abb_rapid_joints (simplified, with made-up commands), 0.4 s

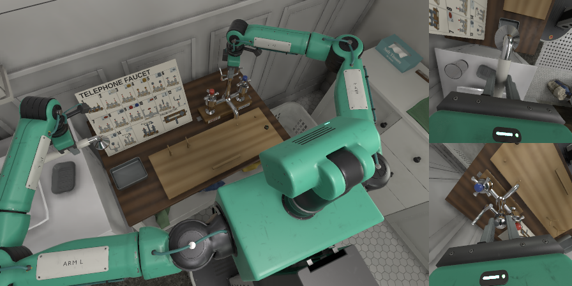R joints 99 27 -104 78 -80 81 164, 693 -154 268, 0 0 -100, -90 43 -1, 26. L joints 102 79 -92 105 -86 99 -57, 505 498 343, 0 0 -100, -99 -13 0, 23. Torso joints 738. Base. Camera -6 270 1141, 41 -23 -88, -38 -92 7
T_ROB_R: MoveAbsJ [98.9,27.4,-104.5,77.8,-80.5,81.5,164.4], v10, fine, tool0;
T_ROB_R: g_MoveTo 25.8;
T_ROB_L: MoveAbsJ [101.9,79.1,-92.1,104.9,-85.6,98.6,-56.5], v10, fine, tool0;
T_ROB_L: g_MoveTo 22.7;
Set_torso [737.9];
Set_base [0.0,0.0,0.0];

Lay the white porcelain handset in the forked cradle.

T_ROB_R: MoveAbsJ [98.7,27.1,-104.4,77.3,-79.9,81.8,164.9], v10, fine, tool0;
T_ROB_R: g_MoveTo 35.8;
T_ROB_L: MoveAbsJ [101.9,79.1,-92.1,104.8,-85.5,98.6,-56.6], v10, fine, tool0;
T_ROB_L: g_MoveTo 0.0;
